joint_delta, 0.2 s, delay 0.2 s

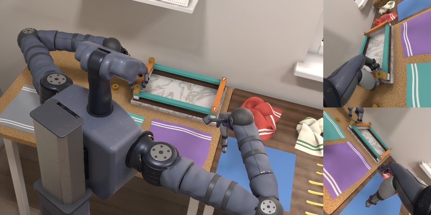R joints 92 83 -78 133 -86 63 -170, 406 -245 932, 0 0 -100, 74 67 0, 96, tips 15 -12 123, 21 106 124, 4 106 125, -13 107 122, -28 104 102. L joints 83 69 -82 129 73 -59 27, 458 195 868, 0 0 -100, -80 59 0, 17, tips 16 -29 124, 25 -63 125, 6 -59 125, -10 -43 56, -22 -42 51. Torso joints 564. Base. Camera -675 -733 2144, 59 42 -69, 63 -77 8

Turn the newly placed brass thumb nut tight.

R500501500501500500500500 L501499501501499494507487t500501500i500499500m500499500r500500500l501501501 B500500500
